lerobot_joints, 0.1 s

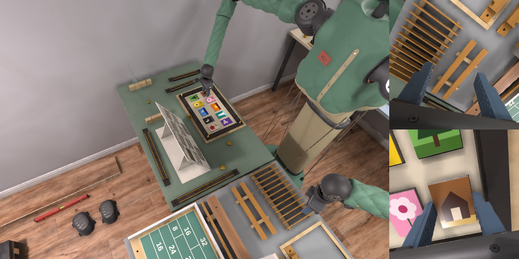R joints 43 82 -94 110 60 -47 -139, 438 -568 24, 0 0 -100, 1 -100 0, 49. L joints 20 78 -33 134 74 -90 -17, 503 408 334, 0 0 -100, 92 39 0, 58. Torso joints 943. Base. Camera 1039 434 1267, -25 -50 -83, -89 45 1
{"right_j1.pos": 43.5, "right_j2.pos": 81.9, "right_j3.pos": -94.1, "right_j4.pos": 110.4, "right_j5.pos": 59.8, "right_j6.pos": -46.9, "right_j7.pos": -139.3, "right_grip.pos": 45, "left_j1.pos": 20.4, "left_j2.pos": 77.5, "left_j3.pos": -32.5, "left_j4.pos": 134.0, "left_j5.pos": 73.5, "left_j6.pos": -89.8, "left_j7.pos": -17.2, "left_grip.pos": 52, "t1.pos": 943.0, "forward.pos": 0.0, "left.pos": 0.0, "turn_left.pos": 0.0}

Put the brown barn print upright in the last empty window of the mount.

{"right_j1.pos": 43.5, "right_j2.pos": 81.9, "right_j3.pos": -94.1, "right_j4.pos": 110.4, "right_j5.pos": 59.9, "right_j6.pos": -46.9, "right_j7.pos": -139.3, "right_grip.pos": 58, "left_j1.pos": 20.4, "left_j2.pos": 77.5, "left_j3.pos": -32.5, "left_j4.pos": 133.9, "left_j5.pos": 73.5, "left_j6.pos": -89.8, "left_j7.pos": -17.2, "left_grip.pos": 52, "t1.pos": 943.0, "forward.pos": 0.0, "left.pos": 0.0, "turn_left.pos": 0.0}
